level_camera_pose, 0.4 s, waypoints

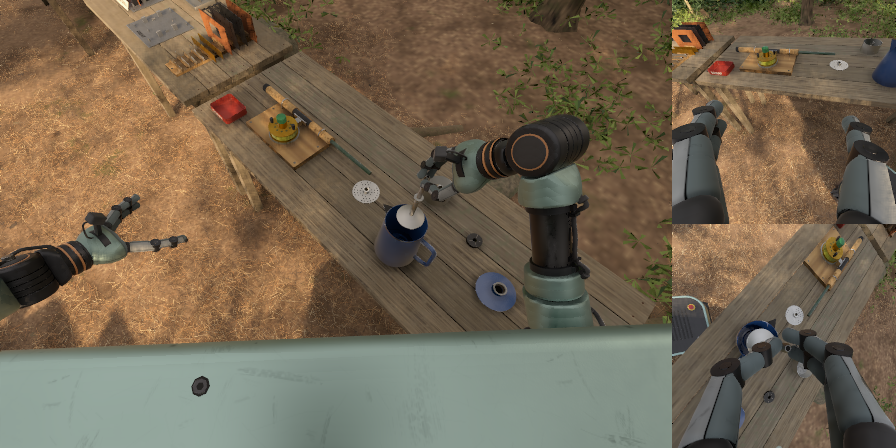R 186 494 365, -38 84 40, 12 -38 92, 2, tips 0 -10 146, 12 6 146, -12 11 147. L -404 592 320, 45 50 74, 81 12 -57, 126, tips 0 75 145, 12 -74 147, -12 -74 147. Base. Camera 862, 0 88 47, 100 0 0
R546623341462584540512462592002t500500500i500500500m500500500 L399648330545550574581512443126t500500500i500500500m500500500 B500500500

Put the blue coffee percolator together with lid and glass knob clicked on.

R546625341462584540512462592000t500503499m500496498
